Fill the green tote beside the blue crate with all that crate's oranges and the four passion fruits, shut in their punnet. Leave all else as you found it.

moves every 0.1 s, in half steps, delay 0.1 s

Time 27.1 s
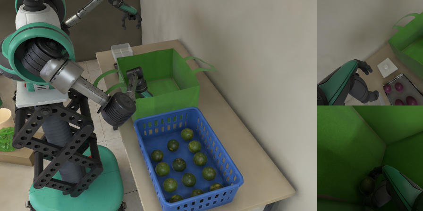C541 R485737507471591472595531504058t515510624i524583625m506582625r490540559l478540552e467666436 L464677620500600500405500470057t515489624i524418626m506417625r490459566l479460559e370672597

Rl501499506
Rr500500502
Rr500500502l501499504
R500490500r500500502l500500502
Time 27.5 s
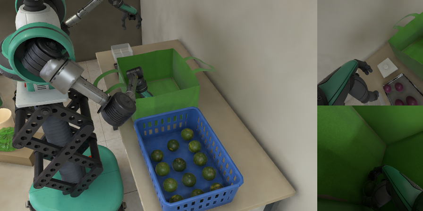C541 R485737507471591472595531504057t515511624i524583626m506583625r490540563l479539558e467666436 L464677620500600500405500470057t515489624i524418626m506417625r490459566l479460559e370672597

R500460500r500500502
R500426503t500496500i500504500m500504500r500500502l500500501
R502404504m500505500
R502392507t500496500e526468502
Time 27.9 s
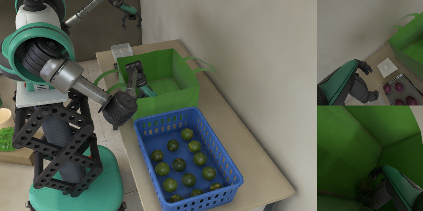C541 R485723507472592472595531505062t515508624i524586626m506586625r490540565l478539560e469662434 L464677620500600500405500470057t515489624i524418626m506417625r490459566l479460559e370672597

R503390508e527464506
R506390508500500500500e529458507
R510390507504496496500e535438500
R515392495510492493500e532434480
